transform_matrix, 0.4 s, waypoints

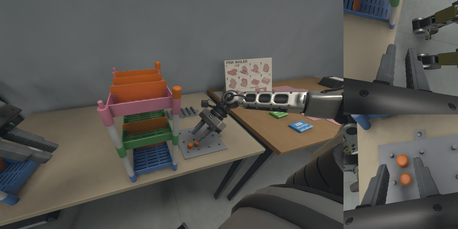R 365 -320 80, 11 63 -77, 98 -18 0, 36. L 367 110 266, -14 -56 -82, -97 25 -1, 16. Base. Head -30 37. Camera 115 -44 470, 69 -40 -61, -50 -86 0
right matrix: 0.137 0.984 0.113 0.365 0.753 -0.177 0.633 -0.320 0.643 -0.001 -0.766 0.080; gripper: 0.036
left matrix: -0.210 -0.968 -0.137 0.367 -0.792 0.250 -0.556 0.110 0.573 -0.008 -0.820 0.266; gripper: 0.016
base: 0.000 0.000 0.000
head: -0.527 0.650

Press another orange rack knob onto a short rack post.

right matrix: 0.138 0.984 0.113 0.369 0.753 -0.178 0.634 -0.294 0.644 -0.003 -0.765 0.025
left matrix: -0.210 -0.968 -0.137 0.368 -0.792 0.250 -0.556 0.110 0.573 -0.008 -0.820 0.265
